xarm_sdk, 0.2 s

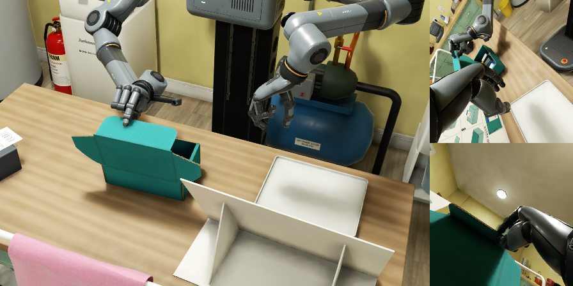R 668 -61 213, 94 10 -33, 33 1 95, 0, tips 17 41 123, 24 56 125, 6 45 63, -14 42 56. L 516 269 209, 14 24 -96, -4 97 24, 37, tips 17 -20 123, 26 -74 124, 6 -74 124, -13 -40 66. Base. Camera 1551 480 1001, -73 -26 -64, -36 93 3
right.set_servo_cartesian([668.4, -60.5, 213.1, 109.0, -1.4, 95.7])
right.set_gripper_position(0)
right.move_thumb(16.8, 40.9, 122.8)
right.move_index(24.3, 55.6, 124.8)
right.move_middle(5.6, 45.2, 63.0)
right.move_ring(-13.5, 42.5, 56.5)
left.set_servo_cartesian([516.3, 268.7, 208.6, 166.0, 8.5, -179.8])
left.set_gripper_position(330)
left.move_thumb(16.6, -19.9, 123.1)
left.move_index(26.0, -73.6, 124.4)
left.move_middle(5.6, -73.7, 124.4)
left.move_ring(-13.1, -40.2, 66.4)
base.move(0.0, 0.0, 0.0)

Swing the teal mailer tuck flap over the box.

right.set_servo_cartesian([647.2, -62.1, 225.9, 113.5, -1.6, 95.6])
right.set_gripper_position(2)
right.move_thumb(17.9, 50.4, 119.4)
right.move_index(23.2, 42.0, 119.3)
right.move_middle(5.6, 45.2, 62.9)
right.move_ring(-13.4, 42.5, 56.4)
left.set_servo_cartesian([516.6, 268.6, 208.4, 166.0, 8.5, -179.8])
left.set_gripper_position(331)
left.move_thumb(16.7, -19.7, 123.1)
left.move_index(26.1, -73.1, 124.6)
left.move_middle(5.6, -73.6, 124.4)
left.move_ring(-13.4, -40.9, 65.7)
base.move(0.1, 0.0, 0.0)
